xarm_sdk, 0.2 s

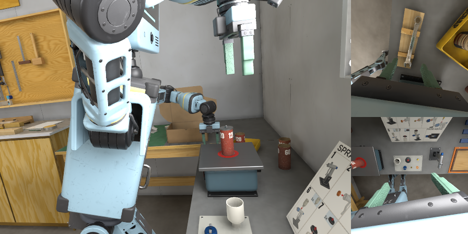R 357 -298 514, 0 0 -100, 0 -100 0, 110. L 398 359 99, -1 0 -100, 97 -24 0, 61. Base. Camera 194 -794 531, 2 98 -21, 99 -5 -12
right.set_servo_cartesian([357.5, -298.4, 514.0, -179.9, -0.1, 0.0])
right.set_gripper_position(850)
left.set_servo_cartesian([398.5, 359.5, 98.6, -179.7, 0.2, 76.3])
left.set_gripper_position(471)
base.move(0.0, 0.0, 0.0)

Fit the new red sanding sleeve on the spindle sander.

right.set_servo_cartesian([357.7, -298.6, 514.1, -179.9, -0.1, 0.0])
left.set_servo_cartesian([399.9, 363.9, 84.6, -179.7, 0.3, 76.2])
left.set_gripper_position(402)
base.move(-0.2, -0.1, 0.0)
